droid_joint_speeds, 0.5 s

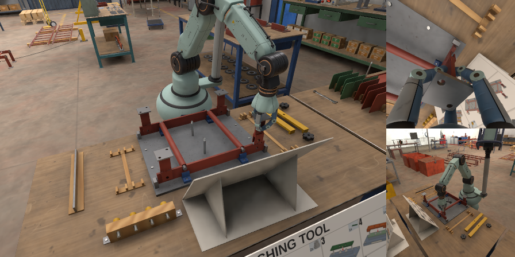R joints -13 24 93 -2 56 14, 492 118 153, -2 -1 -100, 100 2 -2, 3, tips 0 -15 146, 6 3 144, -5 3 144. Torso joints 279. Base. Camera 1073 -369 676, -76 27 -58, 36 93 -4

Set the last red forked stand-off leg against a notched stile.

[0.00, 0.03, 0.02, 0.00, -0.05, 0.00, 0.92, 0.000, 0.002, -0.002, 0.002, 0.000, 0.002, -0.002, -0.002, 0.000, 0.000, 0.000, 0.000, 0.000]
